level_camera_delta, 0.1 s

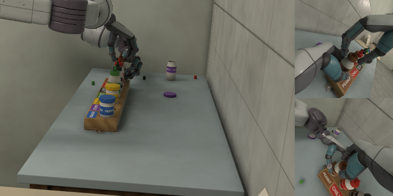R -89 403 1914, 0 100 -2, 92 1 40, 42, tips 21 26 153, 34 89 154, 9 89 154. L -87 473 1918, -47 47 -74, -84 0 54, 41, tips 21 -27 153, 33 -88 155, 9 -89 155. Base. Camera 554, 2 29 96, 100 -7 0

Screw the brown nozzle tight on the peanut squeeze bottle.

R501498500502456501501t500500500i500500500m500500500 L500500500500500500485t500476494i500511497m500512496 B500500500
